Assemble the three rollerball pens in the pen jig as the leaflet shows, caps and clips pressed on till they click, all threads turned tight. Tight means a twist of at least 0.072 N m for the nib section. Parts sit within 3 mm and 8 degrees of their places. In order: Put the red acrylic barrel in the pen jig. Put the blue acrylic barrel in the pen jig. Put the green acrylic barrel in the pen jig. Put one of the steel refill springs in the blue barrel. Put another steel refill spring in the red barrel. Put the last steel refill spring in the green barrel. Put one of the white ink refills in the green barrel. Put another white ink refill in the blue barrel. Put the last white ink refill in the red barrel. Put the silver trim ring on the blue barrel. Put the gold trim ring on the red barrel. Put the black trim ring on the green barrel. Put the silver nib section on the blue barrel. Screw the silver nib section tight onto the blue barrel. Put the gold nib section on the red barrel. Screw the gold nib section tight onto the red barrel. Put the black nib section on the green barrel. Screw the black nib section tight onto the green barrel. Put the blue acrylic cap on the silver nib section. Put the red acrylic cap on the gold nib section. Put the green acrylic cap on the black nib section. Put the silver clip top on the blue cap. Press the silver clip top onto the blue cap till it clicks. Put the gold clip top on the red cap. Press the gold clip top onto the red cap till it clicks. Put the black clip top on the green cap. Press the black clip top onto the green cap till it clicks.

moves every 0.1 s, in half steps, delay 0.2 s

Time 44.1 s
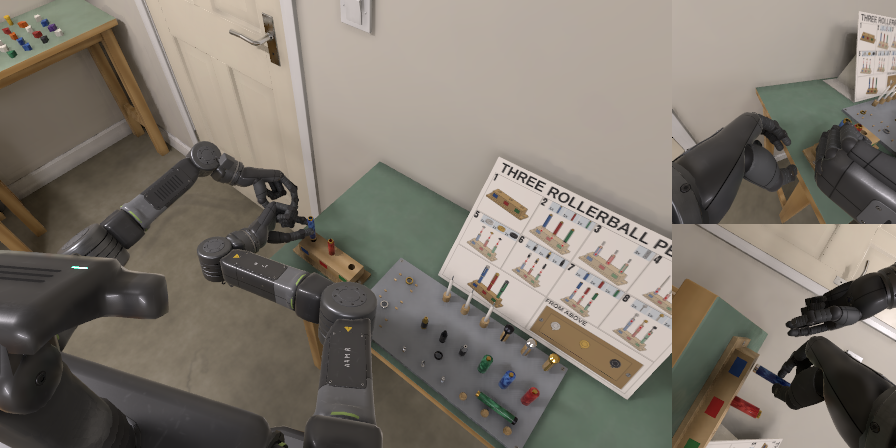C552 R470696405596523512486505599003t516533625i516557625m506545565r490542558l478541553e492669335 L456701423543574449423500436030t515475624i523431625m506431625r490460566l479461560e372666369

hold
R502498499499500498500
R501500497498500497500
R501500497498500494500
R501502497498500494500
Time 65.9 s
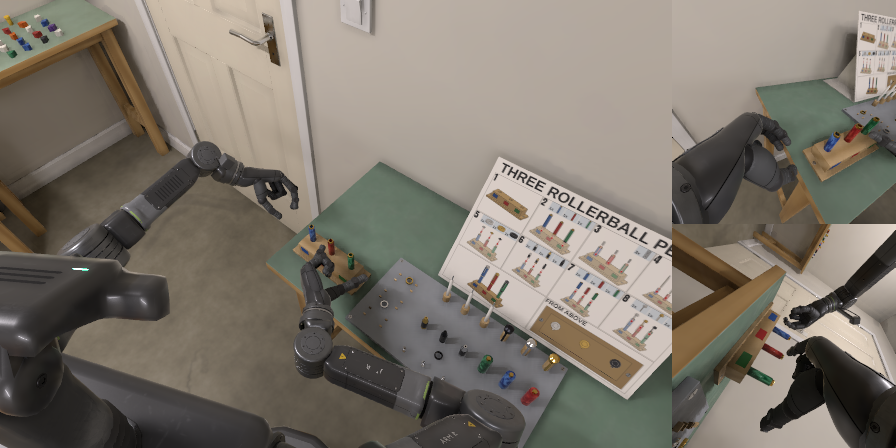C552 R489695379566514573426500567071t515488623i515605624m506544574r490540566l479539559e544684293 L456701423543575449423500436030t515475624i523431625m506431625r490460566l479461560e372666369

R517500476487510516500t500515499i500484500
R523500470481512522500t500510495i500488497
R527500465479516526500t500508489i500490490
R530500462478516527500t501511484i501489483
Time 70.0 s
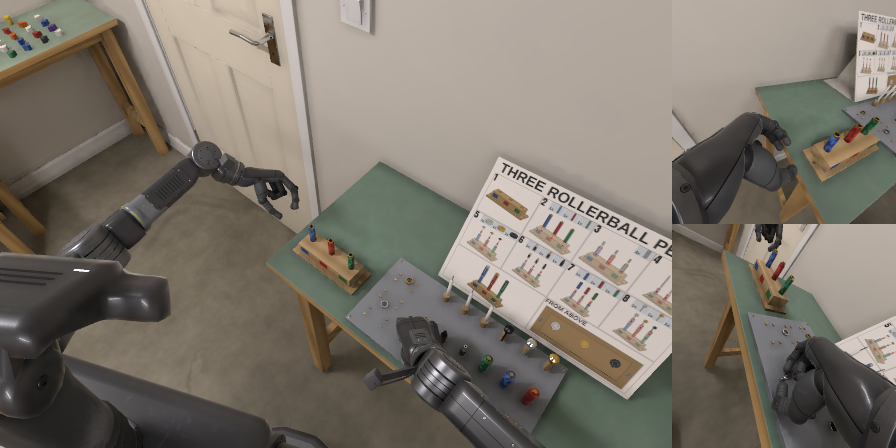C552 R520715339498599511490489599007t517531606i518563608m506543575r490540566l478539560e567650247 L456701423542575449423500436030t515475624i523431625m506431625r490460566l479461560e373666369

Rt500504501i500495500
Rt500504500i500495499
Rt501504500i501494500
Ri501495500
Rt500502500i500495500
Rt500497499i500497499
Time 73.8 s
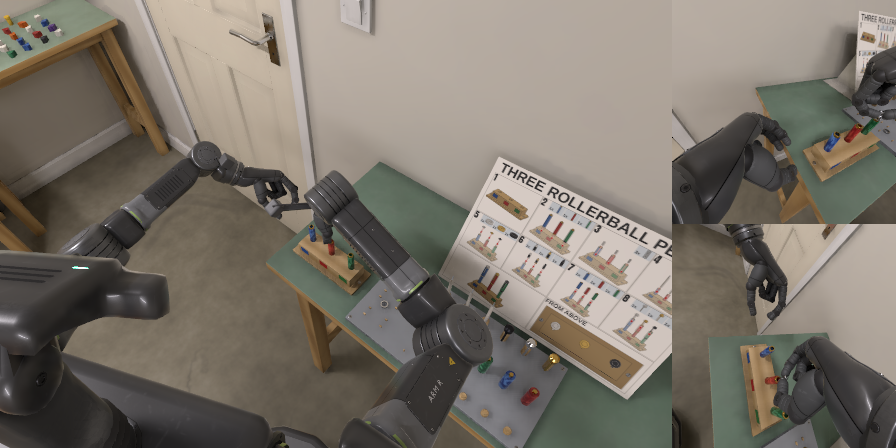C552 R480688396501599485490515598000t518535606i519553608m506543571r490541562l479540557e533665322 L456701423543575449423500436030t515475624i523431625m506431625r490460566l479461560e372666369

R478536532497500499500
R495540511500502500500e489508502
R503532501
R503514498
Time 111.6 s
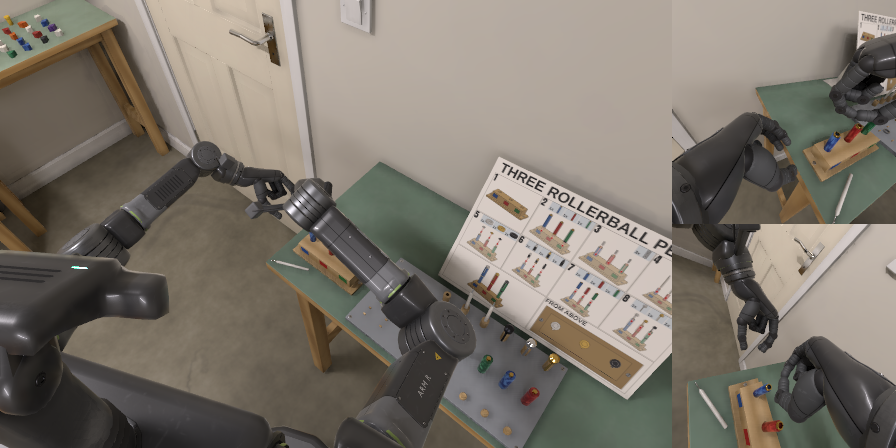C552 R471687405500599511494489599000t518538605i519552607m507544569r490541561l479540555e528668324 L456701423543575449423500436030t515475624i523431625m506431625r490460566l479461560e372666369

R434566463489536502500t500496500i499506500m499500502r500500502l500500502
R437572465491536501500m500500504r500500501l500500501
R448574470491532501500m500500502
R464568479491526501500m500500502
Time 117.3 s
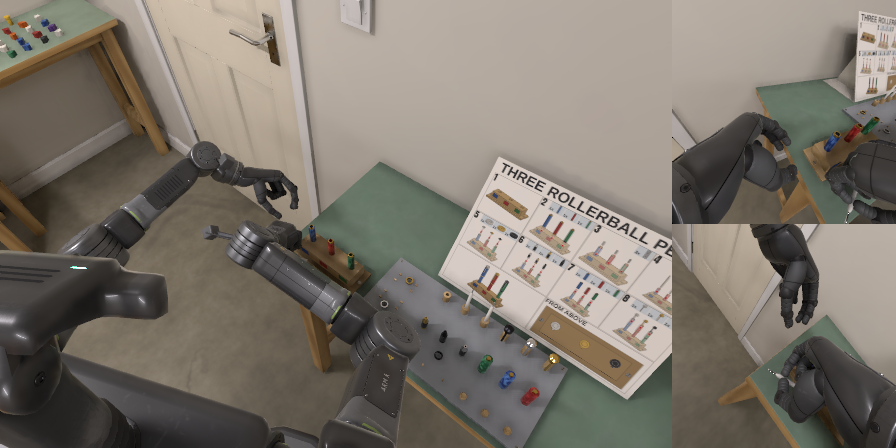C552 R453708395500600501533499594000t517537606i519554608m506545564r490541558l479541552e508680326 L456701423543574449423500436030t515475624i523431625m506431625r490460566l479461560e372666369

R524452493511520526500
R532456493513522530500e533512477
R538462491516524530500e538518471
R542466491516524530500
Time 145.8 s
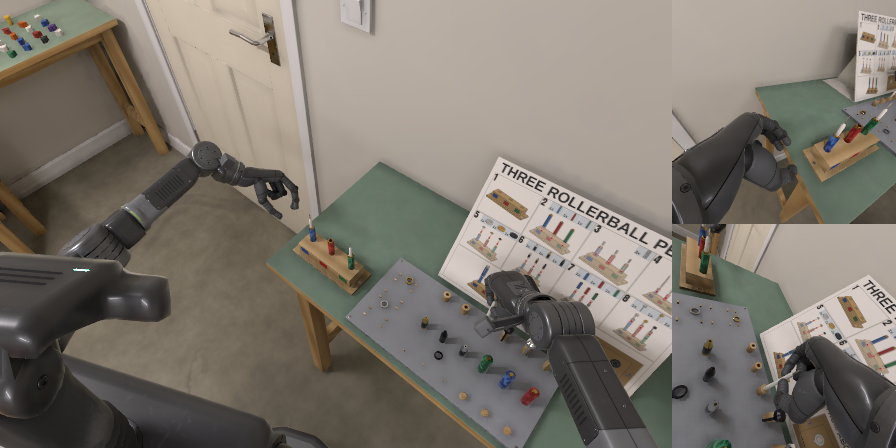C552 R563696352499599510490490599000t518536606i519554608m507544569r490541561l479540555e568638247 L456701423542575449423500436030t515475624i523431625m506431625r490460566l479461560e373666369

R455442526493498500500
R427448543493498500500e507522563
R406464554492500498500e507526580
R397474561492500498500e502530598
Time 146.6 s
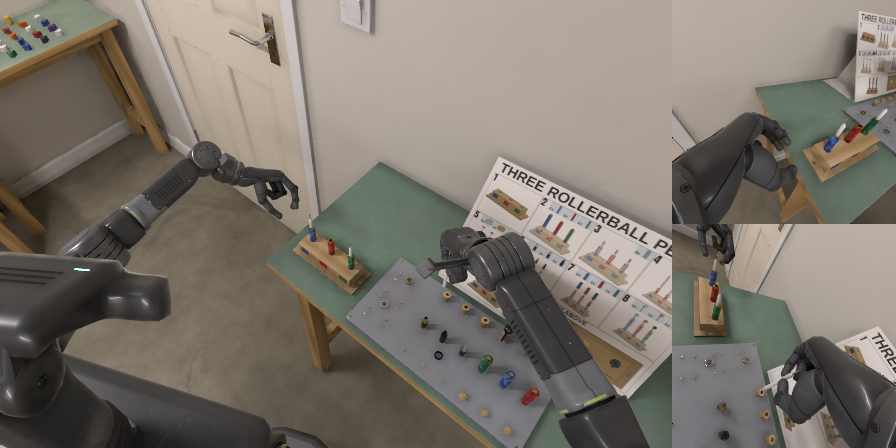C552 R539681366499600501490499599000t518536606i519554608m507544569r490541561l479540555e569644266 L456701423542575449423500436030t515475624i523431625m506431625r490460566l479461560e373666369

R395480562492500498500
R395480562492500498500
R392480562492500498500e445494618
R392482562492500498500e437488613
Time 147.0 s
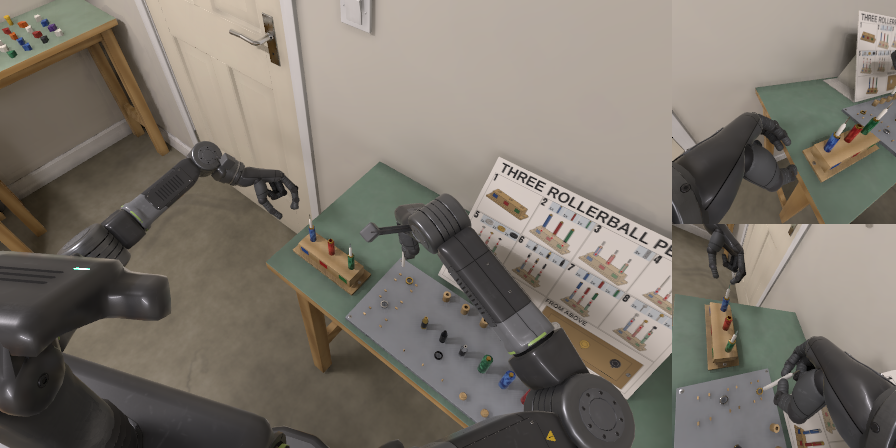C552 R519678378500600496490504599000t518536606i519554608m507544569r490541561l479540555e564648289 L456701423542575449423500436030t515475624i523431625m506431625r490460566l479461560e372666369

R394480561492500498500e431484608
R395486560492500498500e422486602
R398490560492500498500
R415506549494500499500
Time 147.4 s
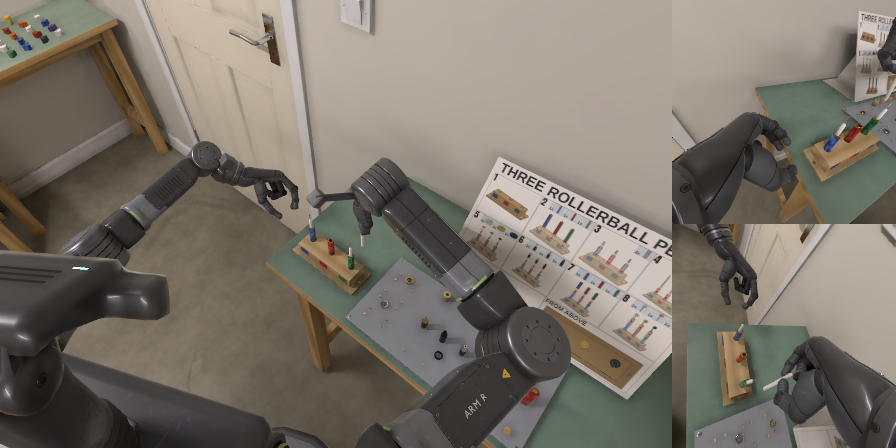C552 R499674390501599489490511599000t518536606i519554608m507544569r490541561l479540555e552646311 L456701423543575449423500436030t515475624i523431625m506431625r490460566l479461560e372666369

R444530531494500499500
R473544514
R492538503
R501522497
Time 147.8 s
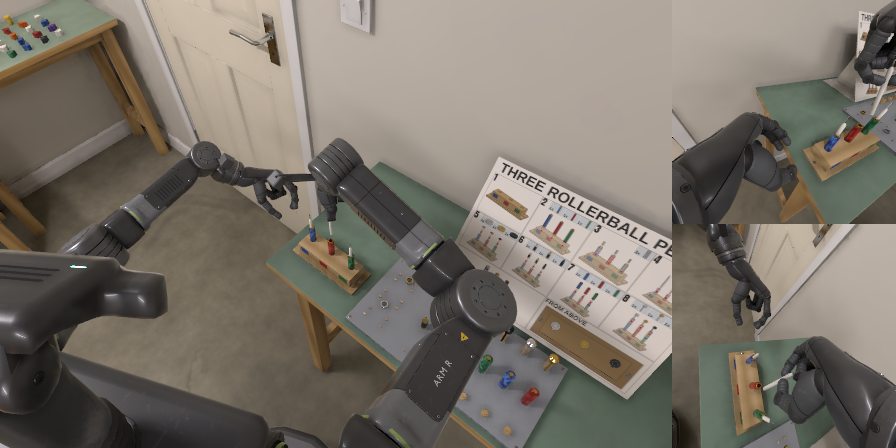C552 R484677399502599484490516598000t518536606i519554608m507544569r490541561l479540555e538645325 L456701423543574449423500436030t515475624i523431625m506431625r490460566l479461560e372666369

R502510496
hold
hold
hold
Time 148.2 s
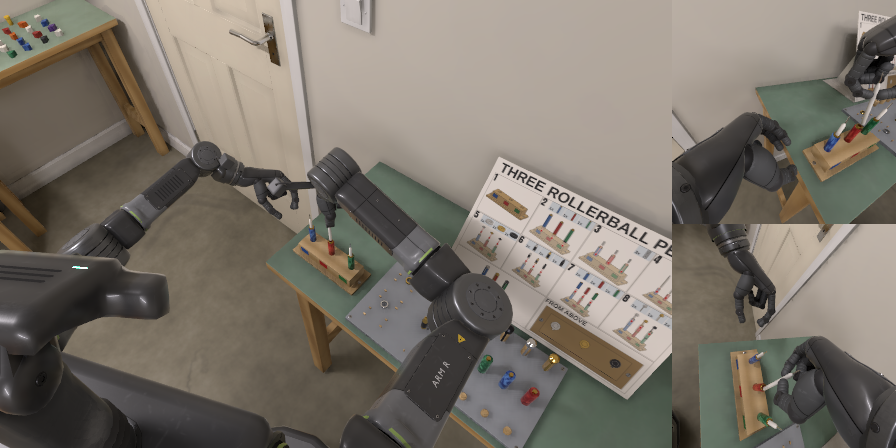C552 R484682399502599484490516598000t518536606i519554608m507544569r490541561l479540555e537648325 L456701423543575449423500436030t515475624i523431625m506431625r490460566l479461560e372666369

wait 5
R501498497
R502498496
hold
hold
hold
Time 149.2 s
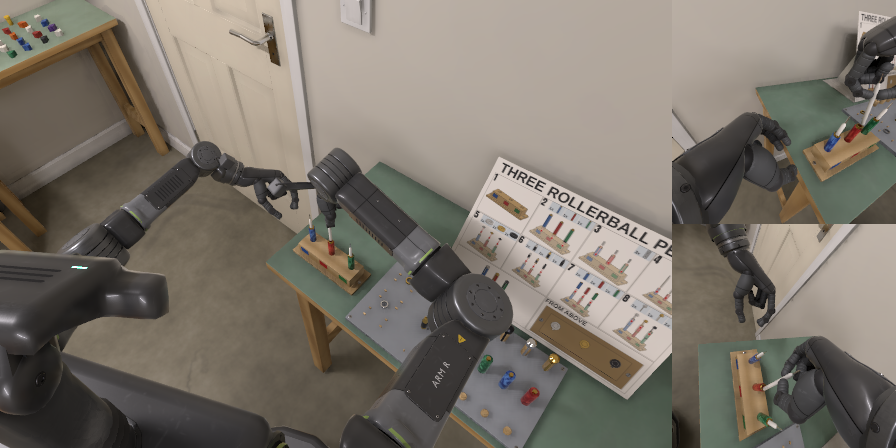C552 R484682399502599484490516598000t518536606i519554608m507544569r490541561l479540555e537648325 L456701423543575449423500436030t515475624i523431625m506431625r490460566l479461560e372666369

R500500500499500503500
R500504500
R500506500
R499504498
R499502498
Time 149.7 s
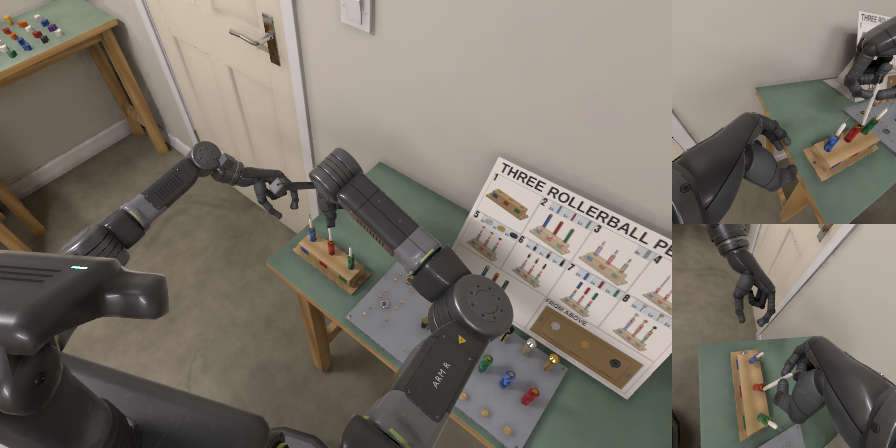C552 R484682399501599484490516598000t518536606i519554608m507544569r490541561l479540555e537649325 L456701423543575449423500436030t515475624i523431625m506431625r490460566l479461560e372666369

R500500500
R501500497506502501500
R499498496508502502500
R500498490514500503500
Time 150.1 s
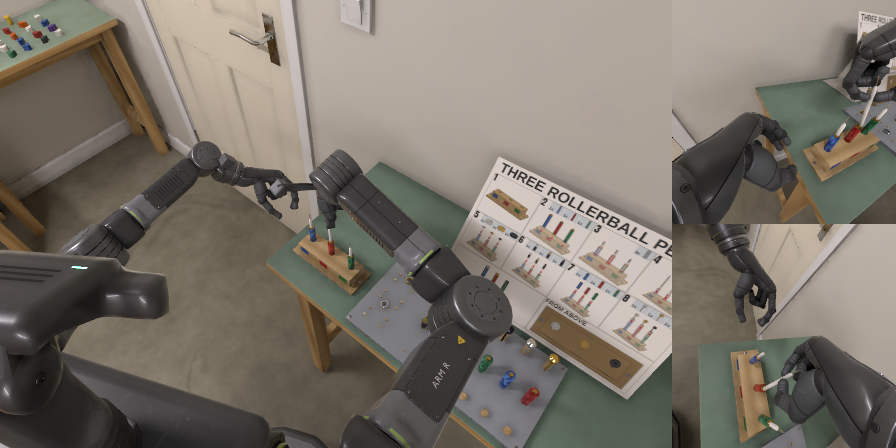C552 R484683399501599484490516598000t518536606i519554608m507544569r490541561l479540555e537649325 L456701423543575449423500436030t515475624i523431625m506431625r490460566l479461560e372666369

R502496489518500502500
R503498483523500501500
R502498482526500502500
R502500482523500501500
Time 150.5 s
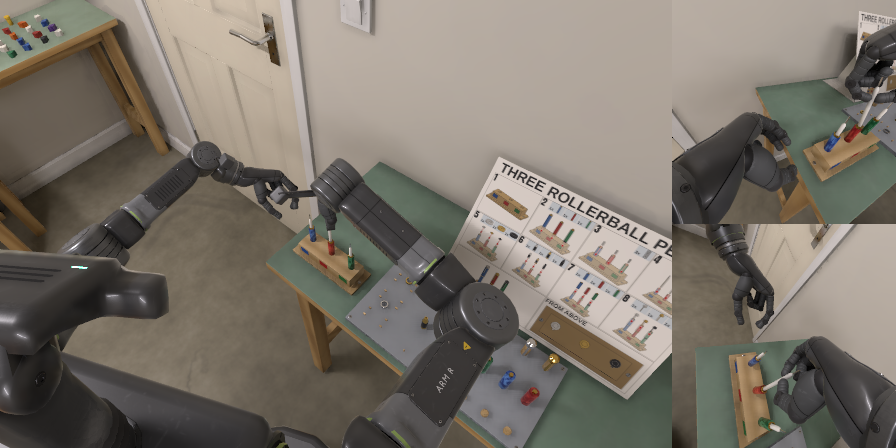C552 R484683398499600492490508599000t518536606i519554608m507544569r490541561l479540555e540651322 L456701423543574449423500436030t515475624i523431625m506431625r490460566l479461560e372666369

R501502484521500502500e522512473
R500502490
R499500496506500501500
R499498498
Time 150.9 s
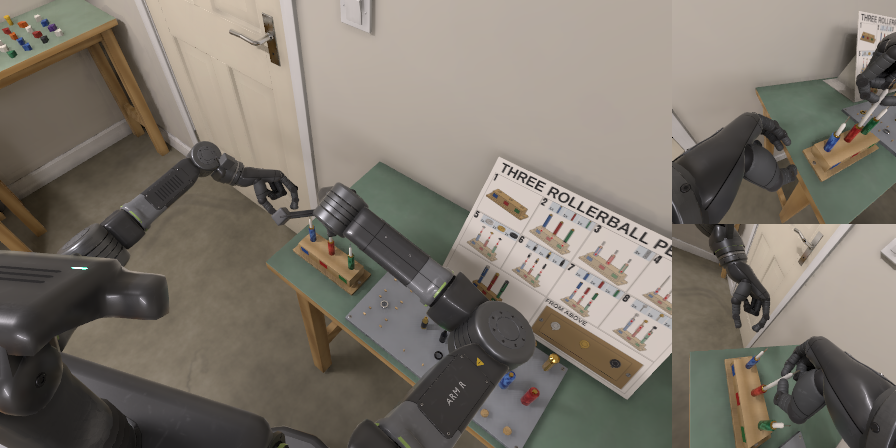C552 R484684396498600508490492599000t518536606i519554608m507544569r490541561l479540555e545654316 L456701423543575449423500436030t515475624i523431625m506431625r490460566l479461560e372666369

hold
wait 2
R501510497
R499522498
R499534498
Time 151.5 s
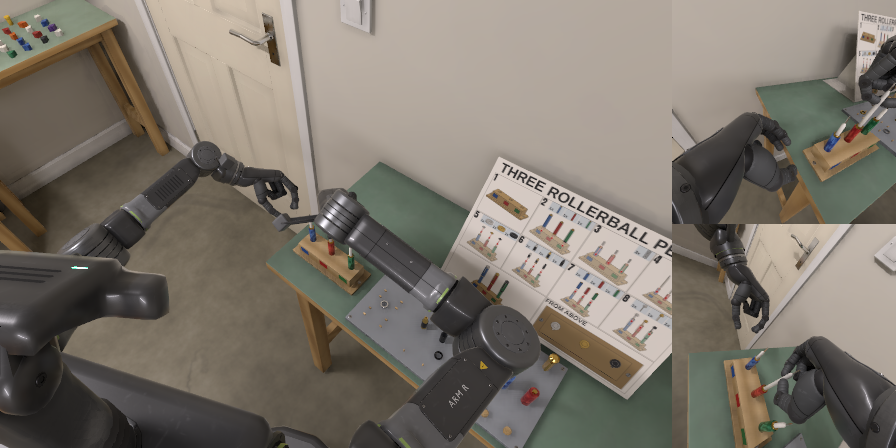C552 R484684396498599510490490599000t518536606i519554608m507544569r490541561l479540555e546655315 L456701423543575449423500436030t515475624i523431625m506431625r490460566l479461560e372666369

R499536498
R501540497
R501536497
R501528497
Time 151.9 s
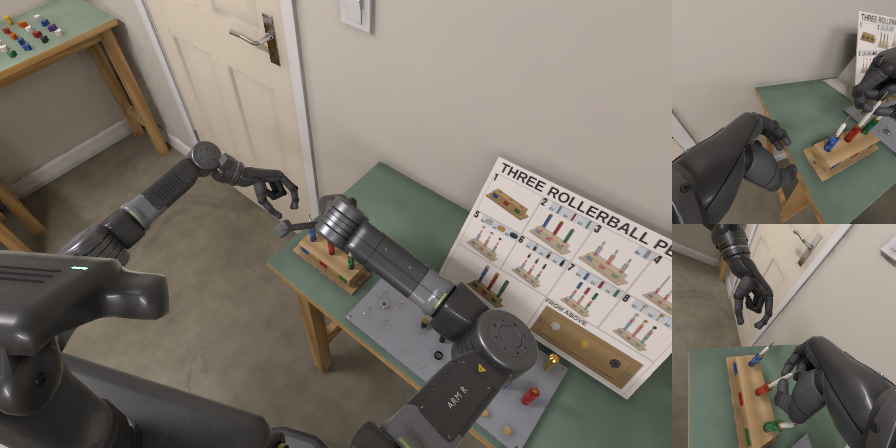C552 R484690396498599510490490599000t518536606i519554608m507544569r490541561l479540555e546658314 L456701423543575449423500436030t515475624i523431625m506431625r490460566l479461560e372666369

R499518498
R499508498
R499502498
hold
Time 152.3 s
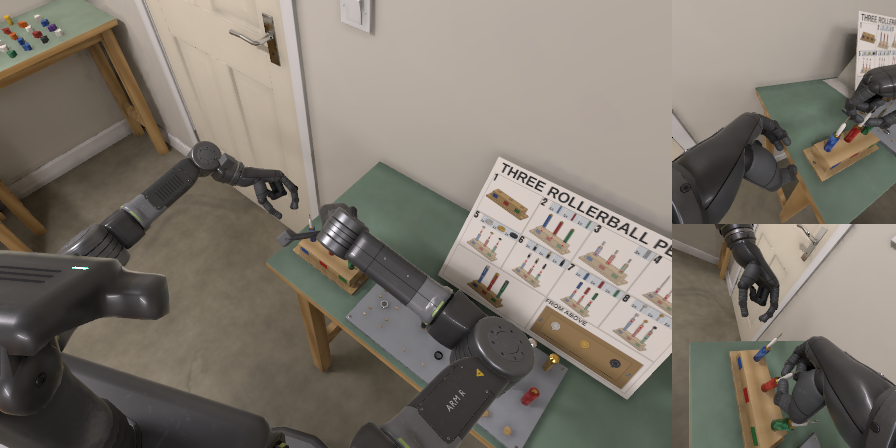C552 R484696396498599510490490599000t518536606i519554608m507544569r490541561l479540555e545661313 L456701423543575449423500436030t515475624i523431625m506431625r490460566l479461560e372666369

hold
R501498497500502500500t500501500i500499500
R501498497500504500500t501500500i500499500
R499498498500506500500t500499500i500501500
R499494498502508499500t500498500i500502500
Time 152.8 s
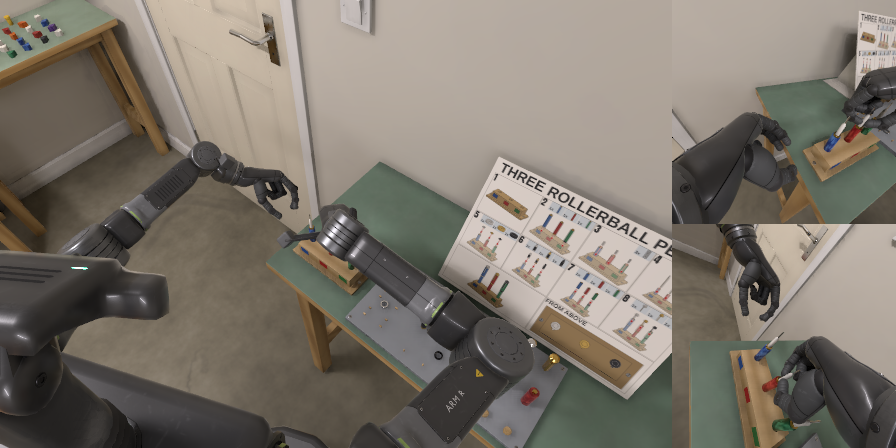C552 R484696396498599510491490599000t518536606i519554608m507544569r490541561l479540555e545661313 L456701423543575449423500436030t515475624i523431625m506431625r490460566l479461560e372666369

R499482498t500497501i500503500
R499464498t500497500i500503500
R499444498t500492501i499510499m500500502r500500502l500500501
R502436496500502500500t499492499i498512499m500500504l500500502
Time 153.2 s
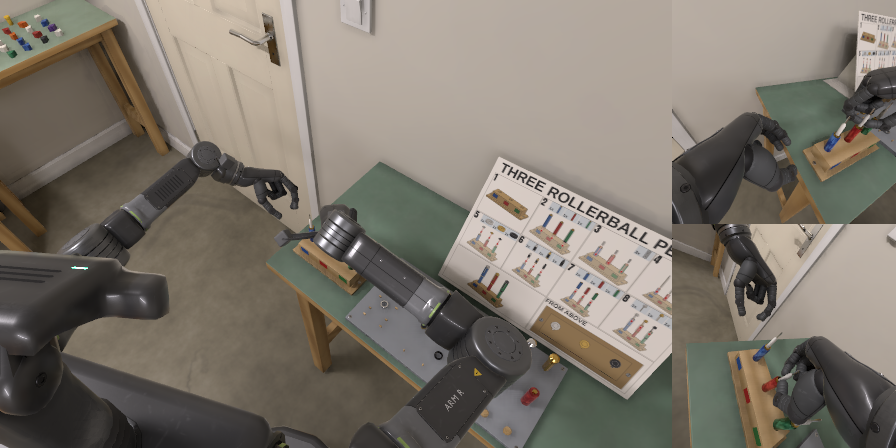C552 R484696396499599511495489599001t518533607i519556608m507544569r490541561l479540555e545661313 L456701423543575449423500436030t515475624i523431625m506431625r490460566l479461560e372666369

R513434484498512501500t499495500m500500504r500499503e508464509
R527446469496522501500i499504500m500500503r500500502l500500502
R546480447493532500500r500500502
R561518429493536500500m499500501r500500502
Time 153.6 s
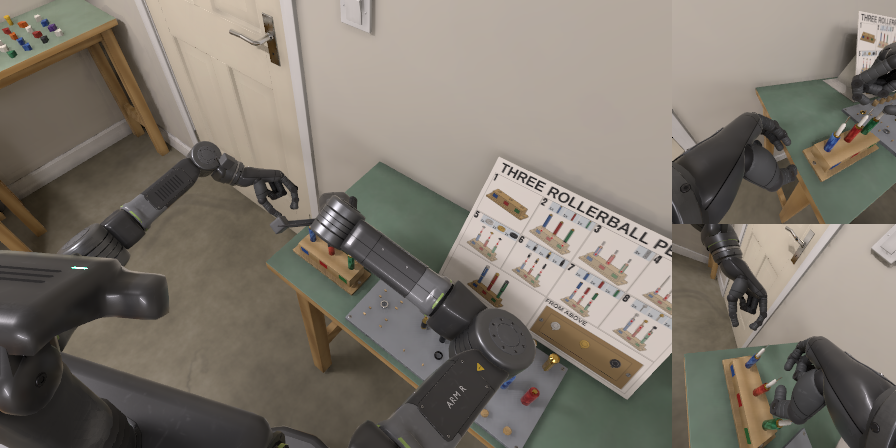C552 R485685395499599511498489599015t517525606i517567608m507544572r490541563l478540557e545656315 L456701423543574449423500436030t515475624i523431625m506431625r490460566l479461560e372666369

R572542417493540500500l500499501
R573548416494540502500m500500501
R571550420494538502500l501499501e537514431
R569556424493538500500e535512430
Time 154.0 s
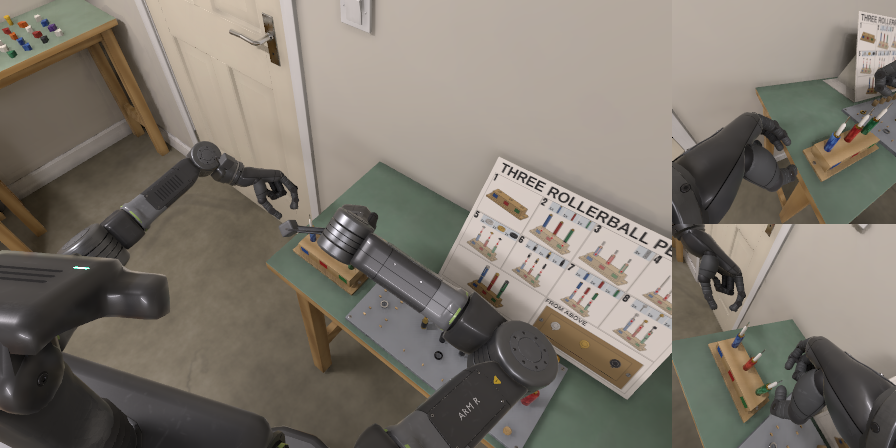C552 R495686383500600507521493598015t517525607i517568608m506544574r490540566l478540558e552656308 L456701423543575449423500436030t515475624i523431625m506431625r490460566l479461560e372666369

R557566434493534500500
R544576448493532500500
R526576467494526502500
R513566484496518501500
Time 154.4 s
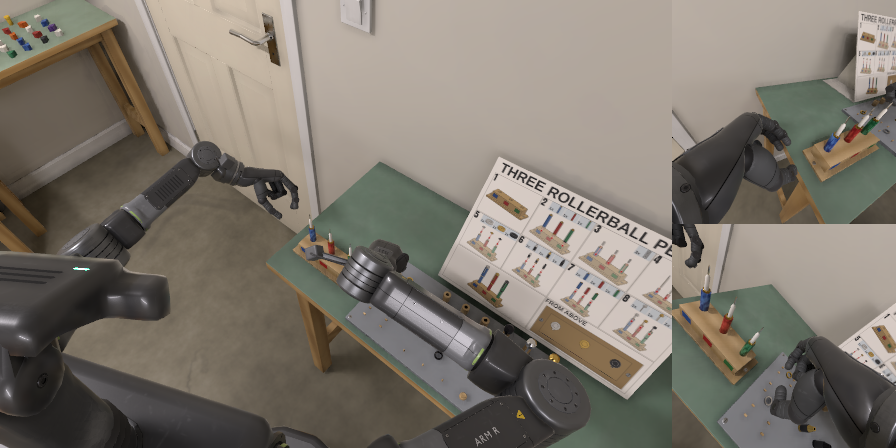C552 R509696369500600503544497590015t517525607i517568608m507544574r490540566l479539559e558659294 L456701423543575449423500436030t515475624i523431625m506431625r490460566l479461560e372666369

R503550493497510499500
R501532497
R499514498
hold
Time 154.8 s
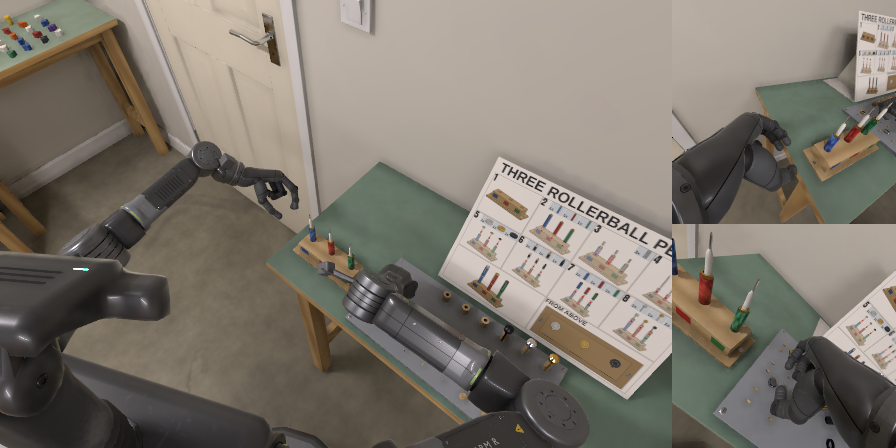C552 R513710364500600499556501583015t517525607i517568608m507544574r490540566l479539559e558665290 L456701423542575449423500436030t515475624i523431625m506431625r490460566l479461560e372666369

hold
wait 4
R498498501
hold
hold
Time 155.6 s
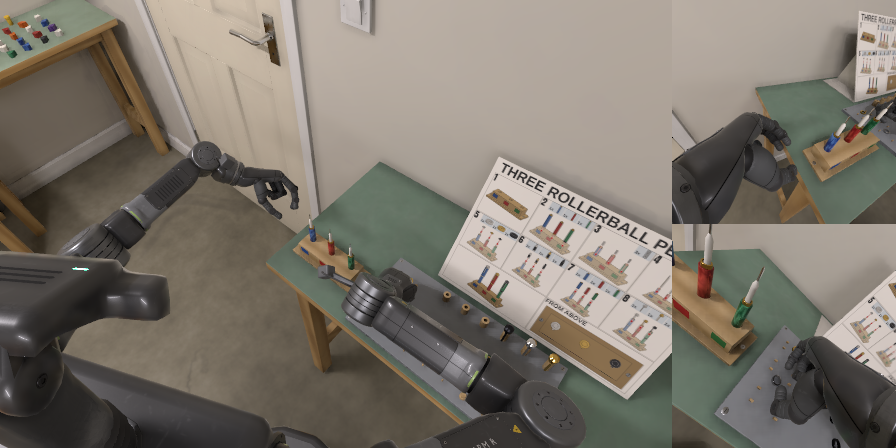C552 R513712364500600499556500583015t517525607i517568608m507544574r490540566l479539559e557666290 L456701423543575449423500436030t515475624i523431625m506431625r490460566l479461560e372666369

hold
R497504499503500501500
R497512499
R499520498
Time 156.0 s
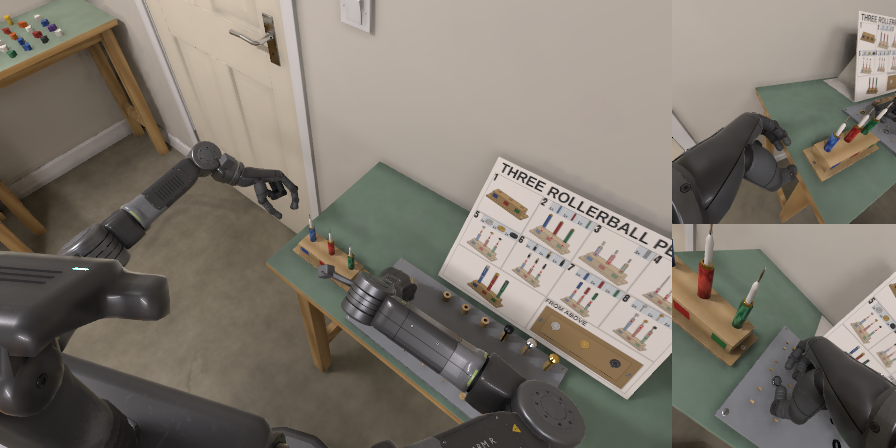C552 R512712365500600499556500583015t517525607i517568608m507544574r490540566l479539559e557666290 L456701423543575449423500436030t515475624i523431625m506431625r490460566l479461560e372666369

R499518498
R499516498
R499510498
R499504498
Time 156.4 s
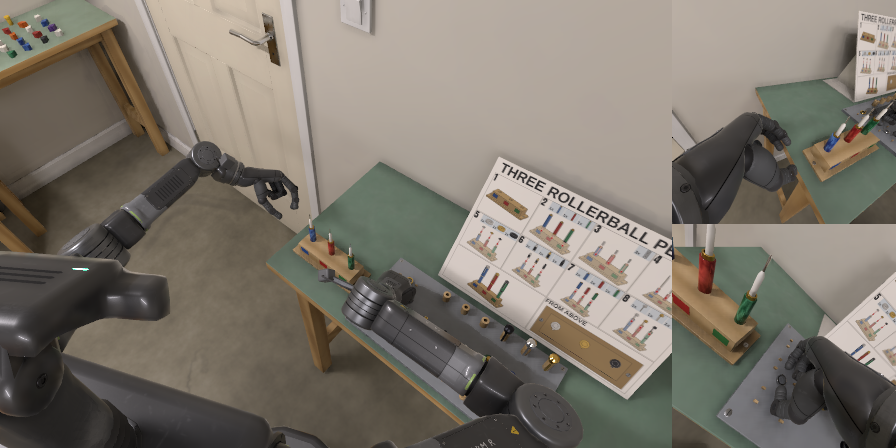C552 R512716365500600500556500583015t517525607i517568608m507544574r490540566l479539559e557667290 L456701423543575449423500436030t515475624i523431625m506431625r490460566l479461560e372666369

hold
hold
Rt501505499i501495500
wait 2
Rt500502500i500495500
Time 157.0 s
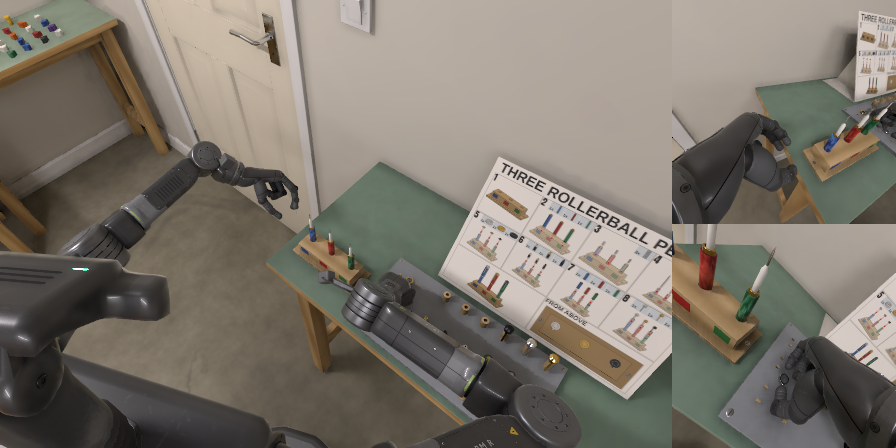C552 R512717365500600501556500583014t517526607i517567608m507544574r490540566l479539559e557668289 L456701423543575449423500436030t515475624i523431625m506431625r490460566l479461560e372666369

Ri500495500
Rt500502500
Rt500503500
Rt500501499i500499499
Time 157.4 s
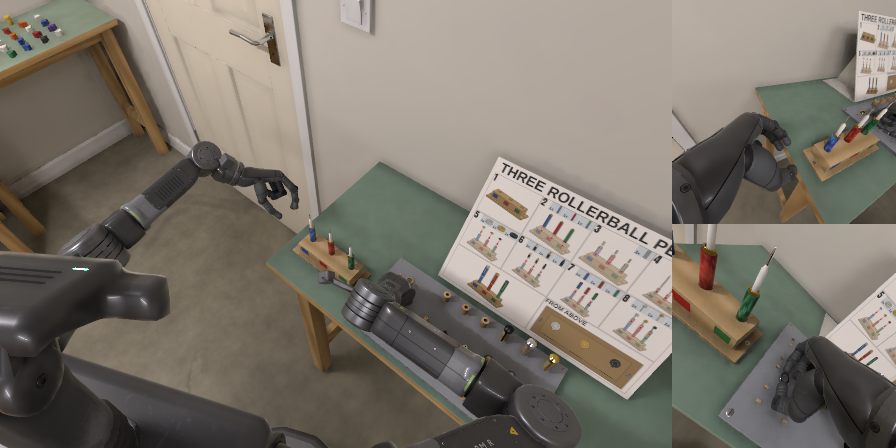C552 R512717365500600501556500583006t518531606i518561608m507544574r490540566l479539559e557668289 L456701423543575449423500436030t515475624i523431625m506431625r490460566l479461560e372666369

Rt500502499i501497498m500500497r500500497l500500498
hold
Rt501503499i501495499m500500497r500500497l501500497
Rt500504498i500494498m500500497r500500497
Ri501494498m500500497r500500497l501501498
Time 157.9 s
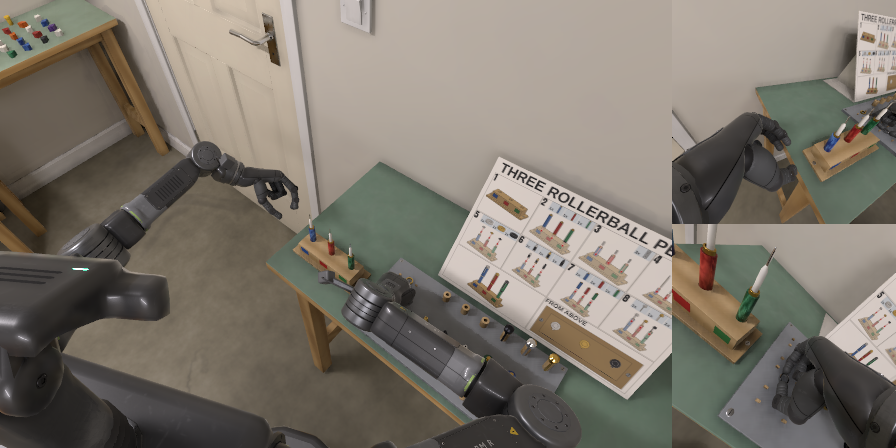C552 R512717365500600501556500583004t518532606i518560608m507544572r490540564l479539558e557668289 L456701423543575449423500436030t515475624i523431625m506431625r490460566l479461560e372666369

Rm500500497r500500497l500500498
R499496498t500502499i501496498m500500497r500500497l500500498
R499486498m500500497r500501497l500500498e503490505
R499478498m500500497l500501498e505486507
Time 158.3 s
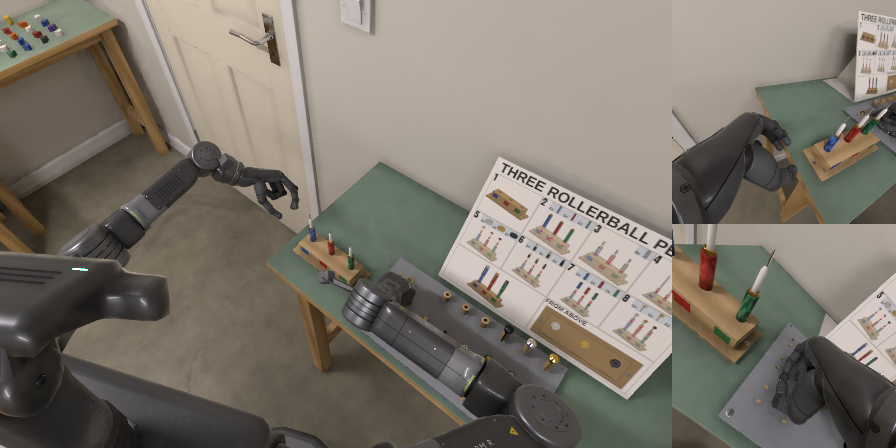C552 R512717365500600501556500583004t518532606i518560608m507544569r490540561l479540555e557668289 L456701423543575449423500436030t515475624i523431625m506431625r490460566l479461560e373666369

R500472500m500501499r500502499l500501499
R499466498500498500500t499501499m500500501r500501501l500501501
R499454498500496500500m500500502
R497436499500492500500i500497499
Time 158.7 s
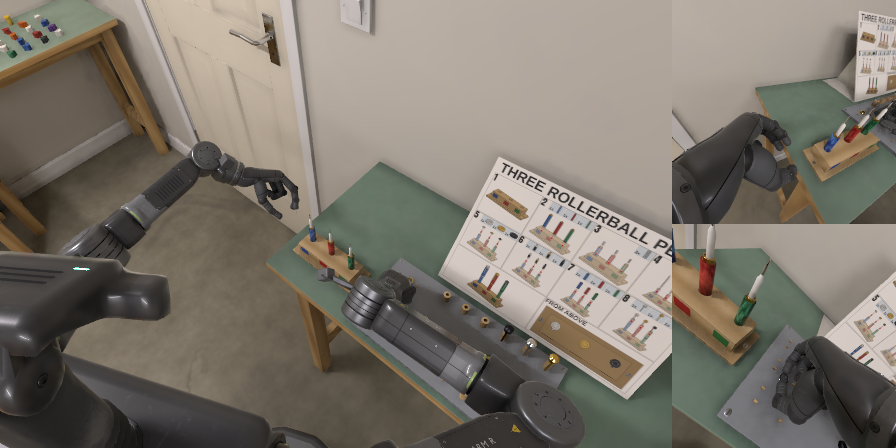C552 R512714365500600501556500583004t518532607i518560608m507544565r490541558l478540553e557666290 L456701423542575449423500436030t515475624i523431625m506431625r490460566l479461560e372666369

R497416502502486499500
R489404512502482499500
R474404525502476499500e499460534
R454416546500472500500e485466559
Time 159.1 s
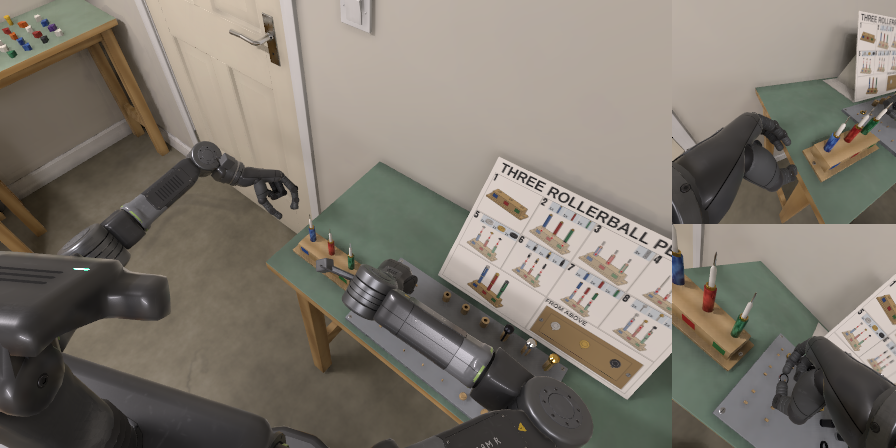C552 R512702365500600501552499585004t518532607i518560608m507544567r490542559l478541554e559662291 L456701423543575449423500436030t515475624i523431625m506431625r490460566l479461560e372666369

R436434566502470499500e469476575
R422452578502468499500e456486584
R418460583503468501500e448486584
R417464584503468501500
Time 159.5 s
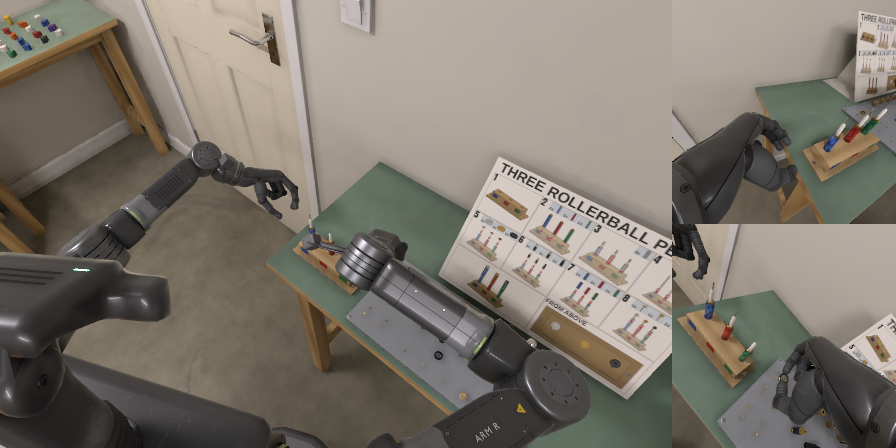C552 R505687373500600502536498593004t518532607i518560608m507544567r490542560l478541554e556655300 L456701423542575449423500436030t515475624i523431625m506431625r490460566l479461560e372666369

R420464584504468499500
R420464584504468499500t500502498i501496498
R420464584504468499500t500503498m500500499r500500499l501500499
R427484574503470501500i501495498m500500498
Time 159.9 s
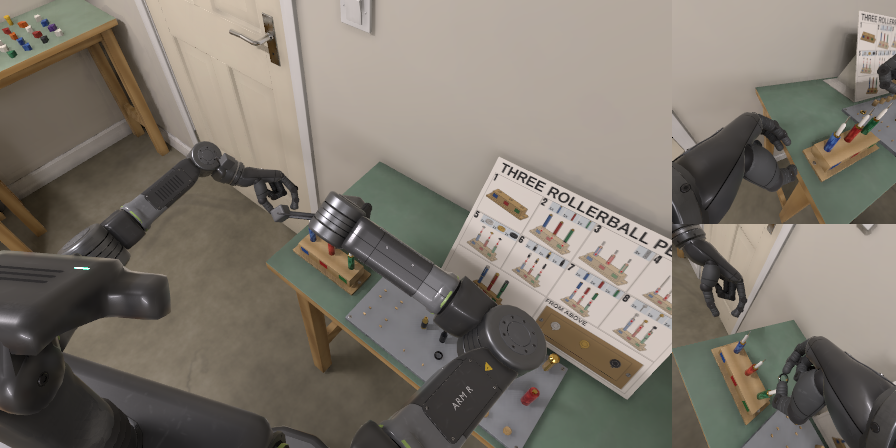C552 R489680389500600503516497599004t518532607i518560608m507544567r490542560l478541554e546653316 L456701423543575449423500436030t515475624i523431625m506431625r490460566l479461560e372666369

R445518557503472501500t500504498i501494497r500501498l500500498
R466546535503478501500m500501498
R487554513m500501498r499501498l500501498e493524497
R498548501m500501498
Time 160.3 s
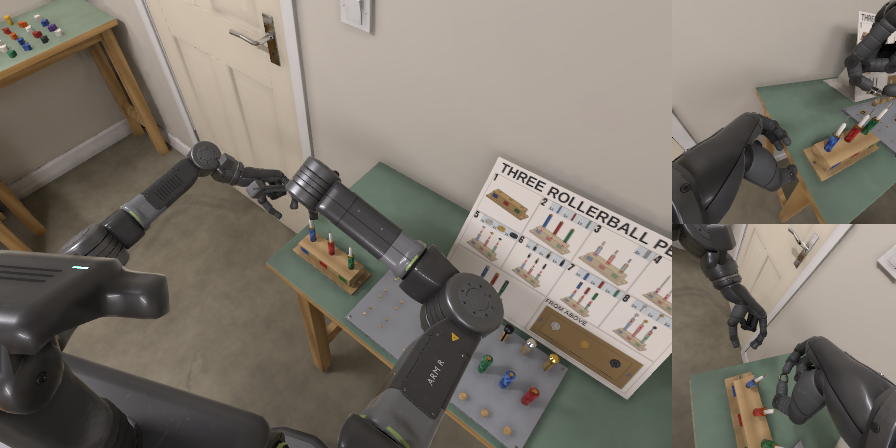C552 R475677404500600504495496600004t518532607i518560608m507544565r490542558l479541553e534650327 L456701423543575449423500436030t515475624i523431625m506431625r490460566l479461560e372666369

R503538498t500502498i500496498m500500499
R501524497t500501498i500497498m500499502r500500501l500499501
R501510497501500502500m500499503r500499502l501499502
R501502497t500501499m500499503r500499503l501499503
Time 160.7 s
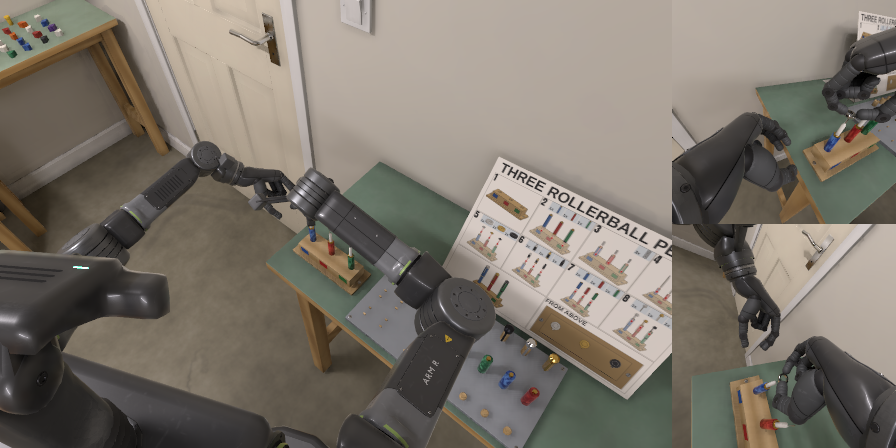C552 R473686406500600505490495599005t518532607i518559608m507545563r490543557l478542551e533655327 L456701423543575449423500436030t515475624i523431625m506431625r490460566l479461560e372666369

Rm500500502
hold
hold
hold
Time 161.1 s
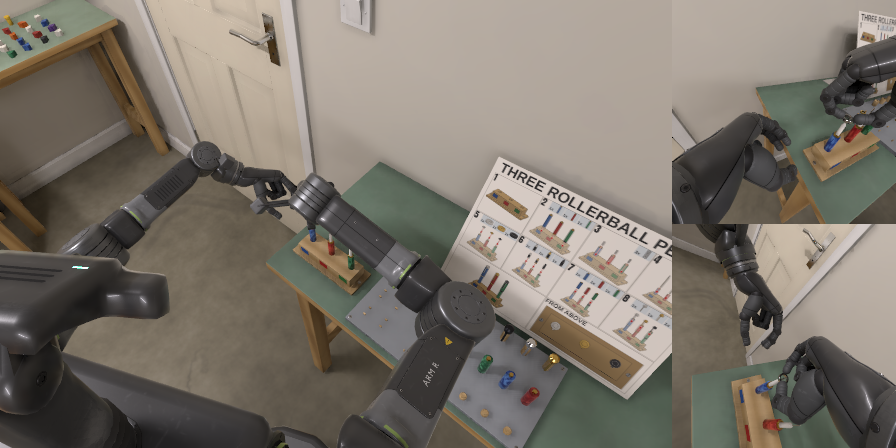C552 R473688406499600505490495599004t518532607i518560608m507544566r490542560l479541554e533656326 L456701423543574449423500436030t515475624i523431625m506431625r490460566l479461560e372666369

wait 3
R502496496
hold
hold
R502498499
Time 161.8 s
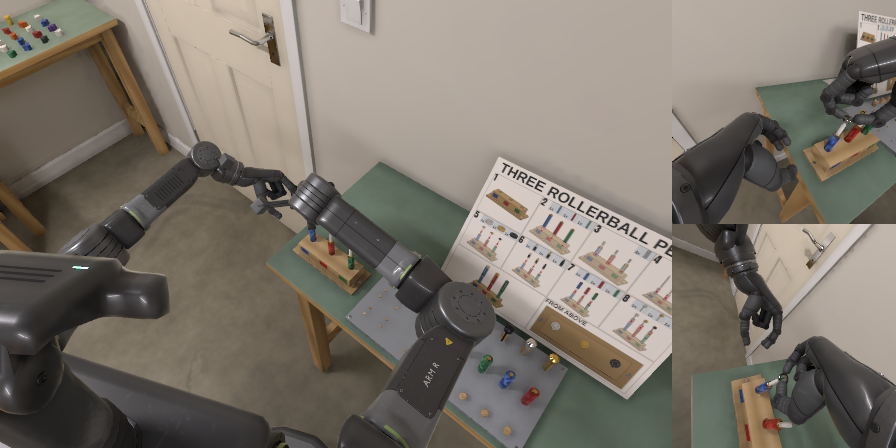C552 R473688406499600505490495599005t518532607i518560608m507544567r490542560l479541554e533656326 L456701423543574449423500436030t515475624i523431625m506431625r490460566l479461560e372666369

hold
hold
R499500498
R498502497499500503500
R498502497498500504500
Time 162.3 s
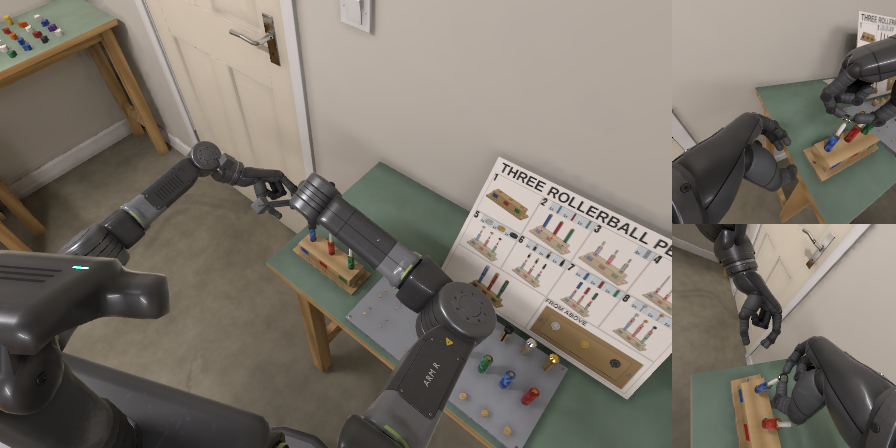C552 R473688406499600505490495599005t518532607i518560608m507544567r490542560l479541554e534656326 L456701423543574449423500436030t515475624i523431625m506431625r490460566l479461560e372666369

R498502497499500506500
R499504498502500503500
R499508496507500503500
R501514494516500501500
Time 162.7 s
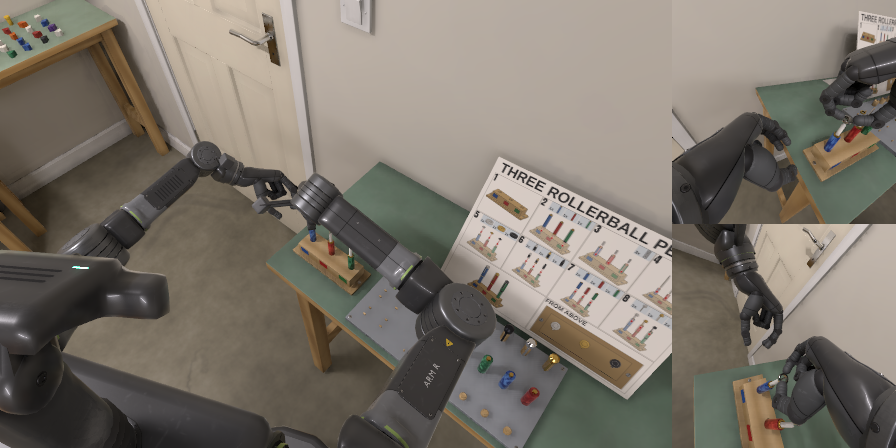C552 R473689406496600504490495599005t518532607i518560608m507544567r490542560l479541554e533656326 L456701423543574449423500436030t515475624i523431625m506431625r490460566l479461560e372666369

R501522494524500503500
R501524494527500504500
R501524494524500503500
R499518496520498501500
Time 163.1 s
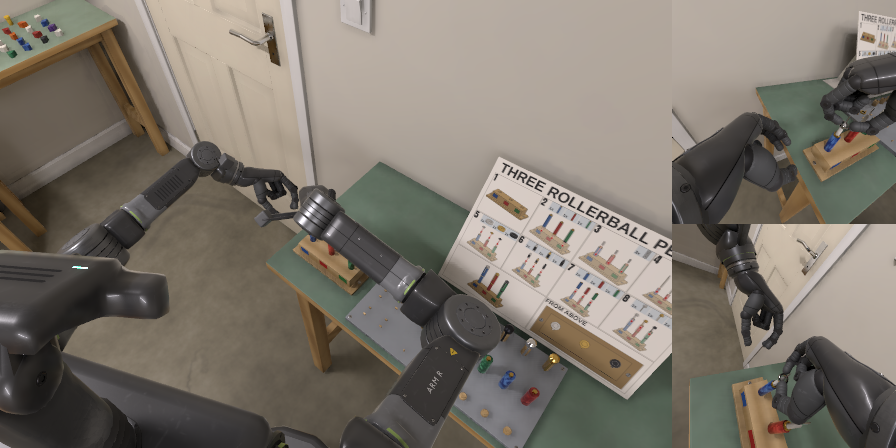C552 R473692406495599515490484598005t518532607i518560608m507544567r490542560l479541554e536660322 L456701423543574449423500436030t515475624i523431625m506431625r490460566l479461560e372666369

R499512496516498501500
R499506496508500502500
R501506497
R500502500
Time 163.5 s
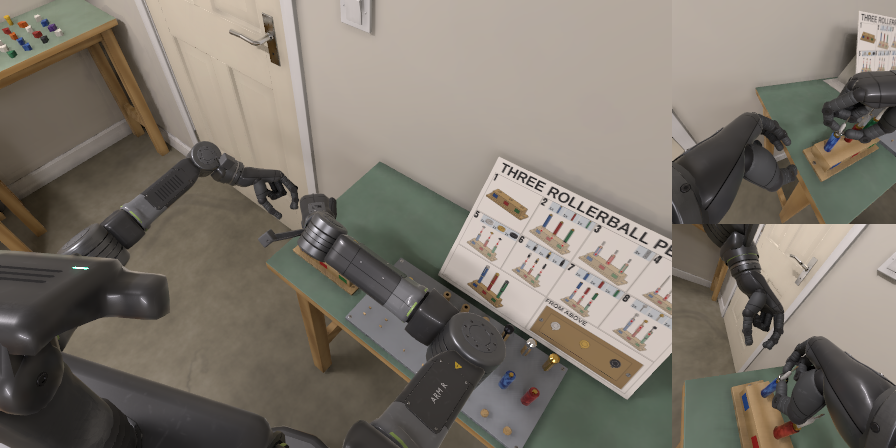C552 R473696406493596527490472596005t518532607i518560608m507544567r490542560l479541554e538666318 L456701423543575449423500436030t515475624i523431625m506431625r490460566l479461560e372666369

R499500503
R499498503494500499500
R499498503487500499500
R499498503474500498500
